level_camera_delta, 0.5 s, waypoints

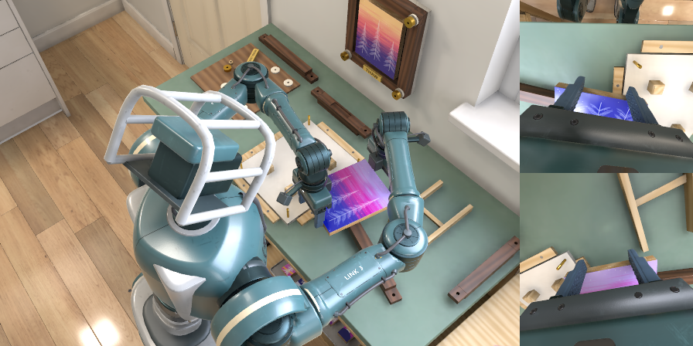R 233 1177 824, 1 100 1, 42 0 -91, 70. L 42 1180 736, -2 100 -1, -43 0 90, 70. Base. Camera 1261, -6 81 59, 100 7 0

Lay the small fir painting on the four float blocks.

R478500507499491503499 L497499497501491499499 B500500500
